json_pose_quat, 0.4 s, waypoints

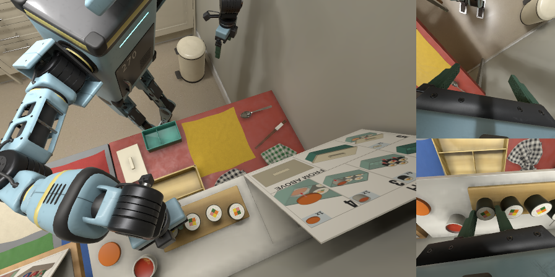R 535 -482 413, 22 -14 -97, 54 84 0, 41. L 358 267 232, 0 -1 -100, 1 100 -1, 110. Base. Camera 578 -406 964, -11 31 -94, 90 44 4
{"right": {"position": [0.535, -0.482, 0.413], "rotation": [0.124, 0.280, 0.951, -0.038], "gripper": 0.041}, "left": {"position": [0.358, 0.267, 0.232], "rotation": [0.001, 0.004, 1.000, -0.007], "gripper": 0.110}, "base": [0.000, 0.000, 0.000]}

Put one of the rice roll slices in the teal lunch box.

{"right": {"position": [0.535, -0.482, 0.416], "gripper": 0.036}}
